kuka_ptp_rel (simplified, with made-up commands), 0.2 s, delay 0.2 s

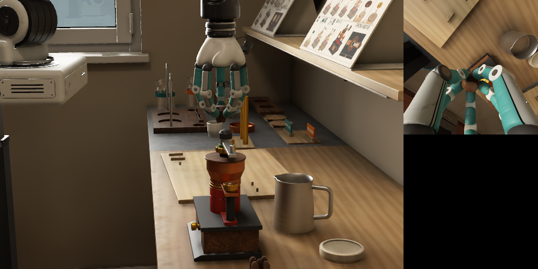R joints 26 22 109 1 49 64, 512 -220 235, 1 1 -100, -2 -100 -1, 24, tips 0 -20 147, 19 -6 147, 12 16 147, -12 16 146, -19 -6 146. Torso joints 761. Base. Camera 471 -1560 488, 0 97 -22, 100 0 -1

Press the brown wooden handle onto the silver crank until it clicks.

PTP_REL {A1 4.64, A2 3.91, A3 -8.05, A4 0.41, A5 4.39, A6 -10.23}
GRIP(9.2)
